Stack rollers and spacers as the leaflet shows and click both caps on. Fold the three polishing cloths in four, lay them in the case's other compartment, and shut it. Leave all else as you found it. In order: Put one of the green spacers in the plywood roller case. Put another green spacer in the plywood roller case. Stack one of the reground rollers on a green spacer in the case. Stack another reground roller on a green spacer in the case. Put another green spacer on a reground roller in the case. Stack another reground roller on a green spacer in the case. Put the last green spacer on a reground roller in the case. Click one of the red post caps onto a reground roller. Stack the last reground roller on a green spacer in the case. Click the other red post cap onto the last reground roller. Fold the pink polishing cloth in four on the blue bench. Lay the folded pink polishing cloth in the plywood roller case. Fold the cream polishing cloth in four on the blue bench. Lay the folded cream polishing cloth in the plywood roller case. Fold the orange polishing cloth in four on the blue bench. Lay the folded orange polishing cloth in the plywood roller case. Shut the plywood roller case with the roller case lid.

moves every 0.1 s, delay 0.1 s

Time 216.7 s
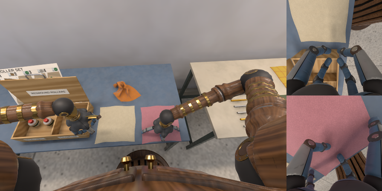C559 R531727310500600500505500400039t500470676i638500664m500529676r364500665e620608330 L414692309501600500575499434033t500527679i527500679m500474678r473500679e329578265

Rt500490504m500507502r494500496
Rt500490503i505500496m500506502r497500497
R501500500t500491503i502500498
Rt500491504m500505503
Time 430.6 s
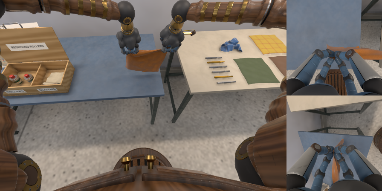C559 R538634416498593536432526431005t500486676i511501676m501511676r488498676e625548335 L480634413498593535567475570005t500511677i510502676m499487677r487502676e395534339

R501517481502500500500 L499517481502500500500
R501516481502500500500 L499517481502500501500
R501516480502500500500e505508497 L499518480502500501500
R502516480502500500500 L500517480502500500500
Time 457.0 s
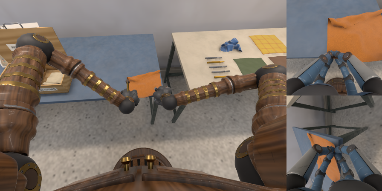C559 R530692370497575566432547444003t500488676i513502675m501512675r490498675e628599327 L476692366497574567568452556009t500510682i510498684m499481679r482500679e400577345

Rm499486492r515502491 Lt500478484i465503479m501527484r525500485
Rt500511493i484498490m499485491 Lt500477483i462502477m501529482r527501483
Rr516502490
Rt500512493i483498489m499485490 Lt500477485
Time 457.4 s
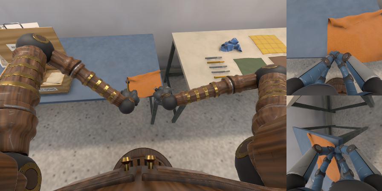C559 R530692370497575566432547444003t500489676i512502676m501511675r490499675e628599327 L476692366497574567568452556005t500508681i507498683m497484679r486500677e400577345

Rm499484490r517501489 Li465502478
Ri482498489
Rt500513492i482498488m499483489r518501488
Ri481498488
Rm499482489r519501488
hold
hold
Rm499482488
hold
Ri480498487
R500498498
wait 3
R499496500499500500500 L500495500499500500500
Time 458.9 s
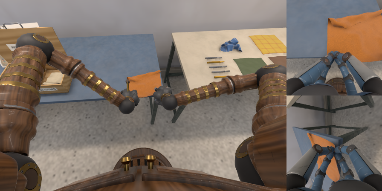C559 R530692370497575566432547444003t500489676i512502676m501511675r490499675e628599327 L476692366497574567568452556005t500508681i508498683m497484679r486500677e400577345

R500490501498500500500 L500490501498500500500
R501485501497500500500 L500485501497500500500
R501481502496500500500 L501481502496500500500
R501475503495500500500 L501475504495500500500e494470500
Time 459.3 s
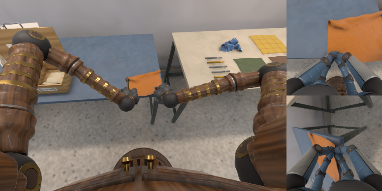C559 R530689370497577564432545442003t500489676i512502676m501511675r490499675e629595328 L476689367497576565568454557005t500508681i508498683m497484679r486500677e399573345

R502471504495500500500 L500471506494500500500
R502471506494500499500 L501471506493500499500
R501471508494500499500 L501471507493500499500
R501471510495500500500 L500472510495500500500e496467496
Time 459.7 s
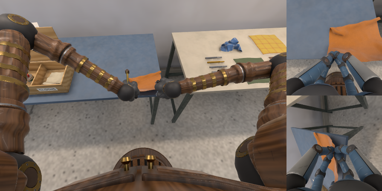C559 R531677372497582558432541439003t500489676i512502676m501511675r490499675e631584330 L477677369497581558568459561005t500508681i508498683m497484679r486500678e396559344

R502472511496500500500 L500473512496500500500e499469496
R502474513497500500500 L502473513496500500500e498472495
R501474514497500500500 L501473514496499500500e496474494
R501473514496500499500 L501473514497500499500e499475494
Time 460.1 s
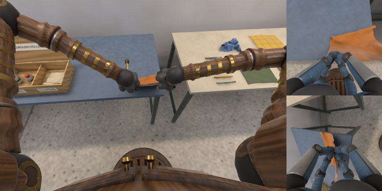C559 R532666377497585552432537436003t500489676i512502676m501511675r490498675e632572330 L478666374497585552568463564005t500508681i508498683m497484679r486499678e395546342

R501473514496500499500 L501473514497500499500e499477494
R501474514496500500500 L500474514496500500500e499480494
R501474514497500500500 L500475514496500500500
R501473515497500500500 L501474515496500499500e491495494
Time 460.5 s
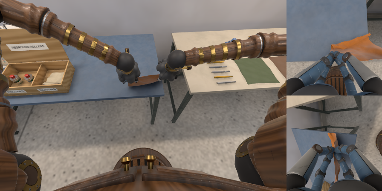C559 R533655384498588547433533434003t500489676i512502676m501511675r490498675e632561331 L478654381497588547568467566004t500508681i508498683m496485678r486499677e394535339

R501475515496500500500 L501474515496500499500e489503495
R501476516496500500500 L500476516497500500500
R500476517497500500500 L500476517497500500500
R500476518497500500500e493482503 L501476518497500500500
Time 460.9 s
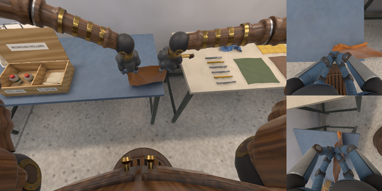C559 R534643391498591542433530432003t500489676i512502676m501511675r490498675e632552331 L479643388497591542567471568004t500508681i508498683m496485678r486499677e391531337

R501477518497500500500e492484504 L501477519497500500500e497504500
R501478519498500499500 L500479519498500499500e494515502
R500479521498500499500 L499480520498500499500e497510502
R499480521497500500500 L499480521498500500500
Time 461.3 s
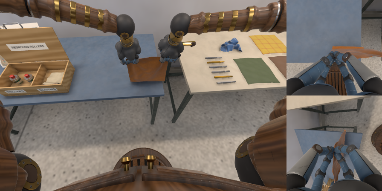C559 R535634399498592538433527431003t500489676i512502676m501511675r490498675e629544331 L479633396498593538567474569004t500508681i508498683m496485678r486499677e389531336

R499480521498500500500 L500480521498500500500
R500480521498500500500 L500480521498500500500
R500480520498500500500 L500480521498500500500
R500482518498500500500 L500482519498500500500
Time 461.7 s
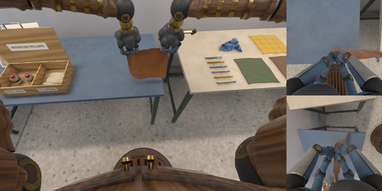C559 R535625409498594534433524430003t500489676i512502676m501511675r490498675e625541333 L480625406498594534567476570004t500508681i508498683m496485678r486499677e391530336

R499486515 L499486515498500500500
R499489511 L499489510
R499492506500500499500e492497505 L499492506
R500495502e493497504 L499495503
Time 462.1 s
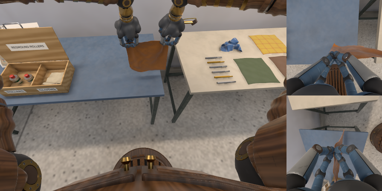C559 R535619416498595532433522429003t500489676i512502676m501511675r490498675e623540335 L480619413498595531567479571004t500508681i508498683m496485678r486499677e394530337

R499498499500500500500
hold
hold
hold
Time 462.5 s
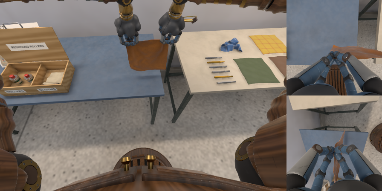C559 R535618417498595531433522429003t500489676i512502676m501511675r490498675e622539335 L480618414498595531567478571004t500508681i508498683m496485678r486499677e394529337

hold
hold
hold
hold
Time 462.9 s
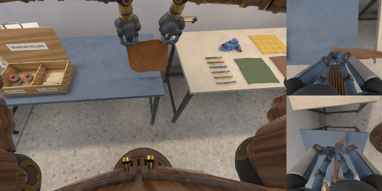C559 R535618417498595531433522429003t500489676i512502676m501511675r490498675e622539335 L480618414498595531567478571004t500508681i508498683m496485678r486499677e394529337

hold
hold
R499502499 L499503498
R499506499 L499507498
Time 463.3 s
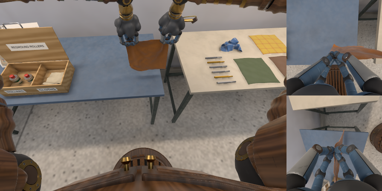C559 R535618417498595531433522429003t500489676i512502676m501511675r490498675e622539335 L480618414498595531567478571004t500508681i508498683m496485678r486499677e394529337

R499511498 L499511498501500499500
R498514497501500500500 L498514498
R498517496502500500500 L498518496501500500500
R499520494502500500500e499510503 L498520494502500500500
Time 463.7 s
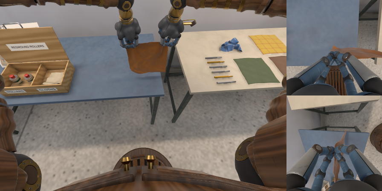C559 R535623417498595532433522429003t500489676i512502676m501511675r490498675e622542336 L479623414498595532567477570004t500508681i508498683m496485678r486499677e394532338

R499520491502501500500 L499520490503500500500
R499519487503500500500 L499519487
R500518484 L499518485502500500500
R500517483502500500500 L500517484503500500500
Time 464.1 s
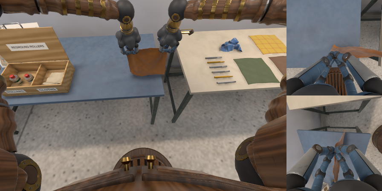C559 R535632413499594535433525431003t500489676i512502676m501511675r490498675e624546336 L479632411498594535567476570004t500508681i508498683m496485678r486499677e392535338

R500516483502500500500 L500517483
R500516483502500500500e505509498 L500517482502500500500
R501517482502500500500e504507498 L500516482502500500500
R500517482502500500500 L500516482502500500500
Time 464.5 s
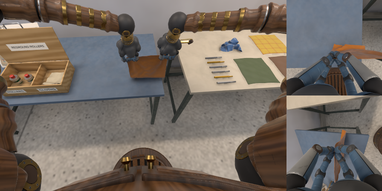C559 R535640407498592538433527431003t500489676i512502676m501511675r490498675e626549334 L479640404498592538567473569004t500508681i508498683m496485678r486499677e391538338

R500515482502500500500 L501516482502500500500
R501515481 L501516481
R501515481501500500500 L501515480501500500500
R500515481 L500514481
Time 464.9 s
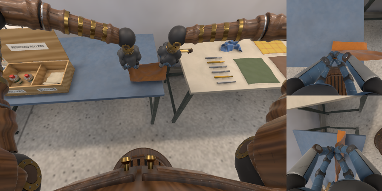C559 R535647399498591541433529432003t500489676i512502676m501511675r490498675e629553333 L480647396498591541567471568004t500508681i508498683m496485678r486499677e390541339

R500514480501500500500 L500514481501500500500
R500514480 L501515480
R500514480501500500500 L501515480501500500500
R501513480 L501514480
